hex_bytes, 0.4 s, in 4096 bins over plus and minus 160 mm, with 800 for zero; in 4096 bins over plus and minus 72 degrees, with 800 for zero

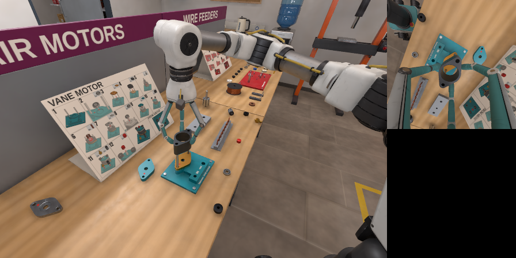R -25 382 453, 0 100 1, -88 0 48, 56, tips 0 -37 199, 29 16 199, -29 17 199. Base. Camera 1377, 2 61 79, 100 -4 0

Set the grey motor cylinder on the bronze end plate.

7FC802A66800800800C388008107FB7F87F77F37FF7E97FD800800800
